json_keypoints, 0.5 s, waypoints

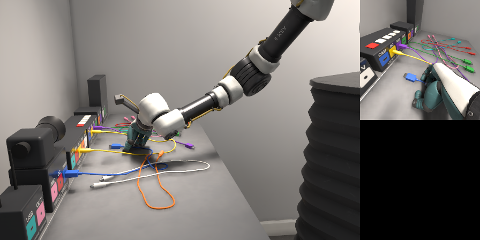R 308 -665 780, 39 -26 -88, -56 -83 0, 17, tips 17 24 106, 17 69 108, 6 43 74, -10 40 66, -22 39 60. Base. Camera 707 177 1132, -58 -77 -26, -80 60 0
{"arm": {"points": [261.0, -634.0, 885.7, 317.8, -650.1, 779.7, 297.3, -680.7, 779.7], "thumb": [17.0, 24.4, 106.4], "index": [16.9, 69.2, 108.0], "middle": [6.1, 43.2, 73.8], "ring": [-10.0, 40.4, 65.9], "little": [-21.5, 39.3, 59.9]}, "base": [0.0, 0.0, 0.000]}

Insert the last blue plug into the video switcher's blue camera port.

{"arm": {"points": [265.3, -654.9, 882.5, 322.6, -669.8, 776.5, 302.5, -700.8, 776.4], "thumb": [16.3, 23.9, 106.8], "index": [16.5, 69.2, 108.1], "middle": [6.1, 43.2, 73.9], "ring": [-10.1, 40.4, 66.1], "little": [-21.3, 39.3, 59.9]}}
